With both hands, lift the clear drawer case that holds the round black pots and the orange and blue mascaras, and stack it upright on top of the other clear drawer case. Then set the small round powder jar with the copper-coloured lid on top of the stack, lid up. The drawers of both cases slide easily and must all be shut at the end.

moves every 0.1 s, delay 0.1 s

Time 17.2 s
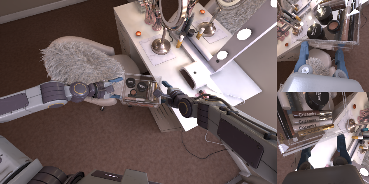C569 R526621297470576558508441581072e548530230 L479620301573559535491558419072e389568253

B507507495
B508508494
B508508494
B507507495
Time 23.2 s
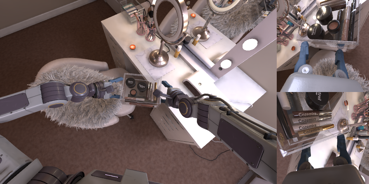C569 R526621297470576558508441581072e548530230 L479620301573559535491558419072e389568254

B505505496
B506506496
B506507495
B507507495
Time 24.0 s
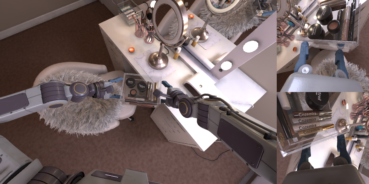C569 R526621297470576558508441581072e548530230 L479620301573559535491558419072e389568253

B507507495
B506506495
B506506496
B505505496
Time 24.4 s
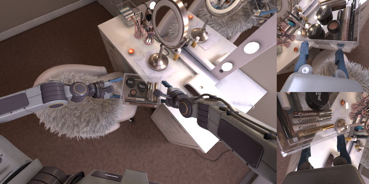C569 R526621297470576558508441581072e547529231 L479620301573559535491558419072e389568254

B504504496
B504503497
B503503498
hold
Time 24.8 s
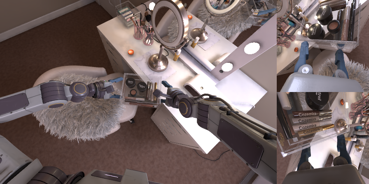C569 R526621297470576558508441581072e547530230 L479620301573559535491558419072e389568254

hold
B501501500
B502502499
B503503498
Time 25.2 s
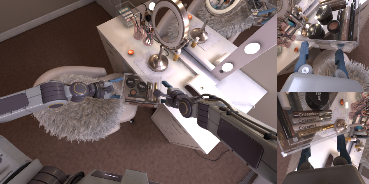C569 R526621297470576558508441581072e547529231 L479620301573559535491558419072e389568254

B503503497
B504504497
B505505496
B507506495
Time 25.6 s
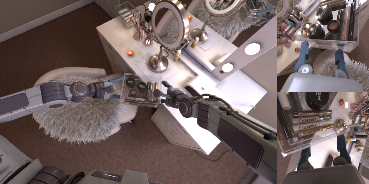C569 R526621297470576558508441581072e548529230 L479620301573559535491558419072e389568254

B507507495
B507507495
B507507495
B507507494
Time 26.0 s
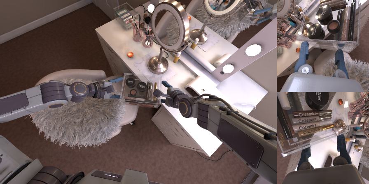C569 R526621297470576558508441581072e547530231 L479620301573559535491558419072e389568254

B507508494
B507508495
B507507495
B507506495
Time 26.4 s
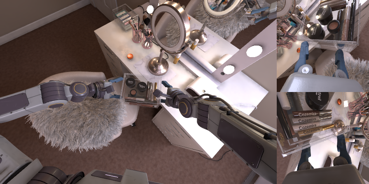C569 R526621297470576558508441581072e548530230 L479620301573559535491558419072e389568253

B506505496
B505505496
B504504497
B503503498
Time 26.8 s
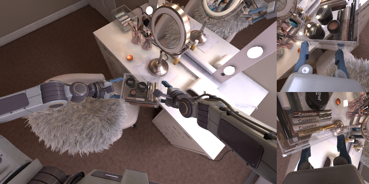C569 R526621297470576558508441581072e548530230 L479620301573559535491558419072e389568253

B502502498
B501502499
hold
B501501499
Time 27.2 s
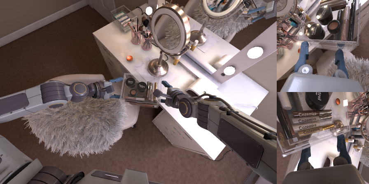C569 R526621297470576558508441581072e548530230 L479620301573559535491558419072e389568254

B502501498
B503503498
B504504498
B505505497
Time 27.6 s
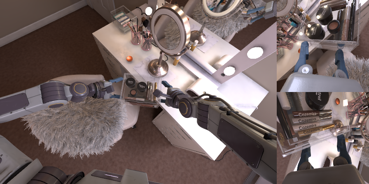C569 R526621297470576558508441581072e547530231 L479620301573559535491558419072e389568254

B506505496
B506506495
B506507495
B507507495
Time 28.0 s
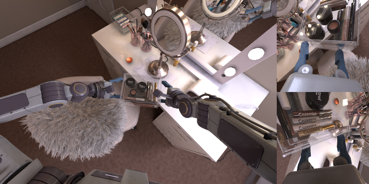C569 R526621297470576558508441581072e548530230 L479620301573559535491558419072e389568253

B508507494
B508507494
B507507494
L505498499 B507507495
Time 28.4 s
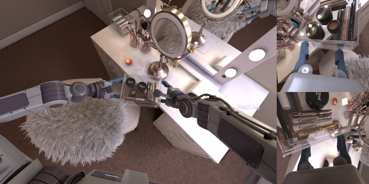C569 R526621297470576558508441581072e548530230 L479620301573559535491558419072e389568253

B506507495
B506506496
B505506496
B505505496
